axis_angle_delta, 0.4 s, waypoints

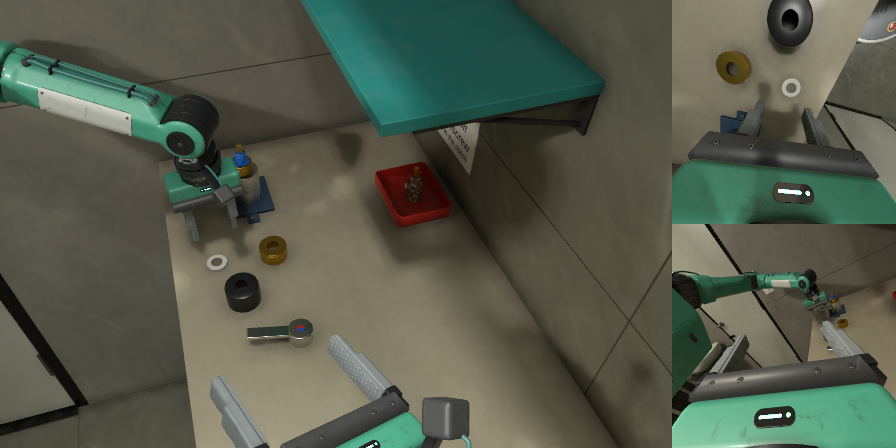R 427 -66 332, -5 100 -7, 94 2 -33, 110. L 517 378 78, 0 1 -100, -98 18 0, 56. Base. Camera 330 -305 773, 37 59 -72, 84 -55 -1

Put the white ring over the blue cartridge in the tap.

right position: 0.0 0.0 0.0; rotation: 0.99 -0.07 -0.08 0.1
left position: -1.3 -1.3 -6.4; rotation: -0.01 0.08 1.00 0.8
base: 0.0 0.0 0.0
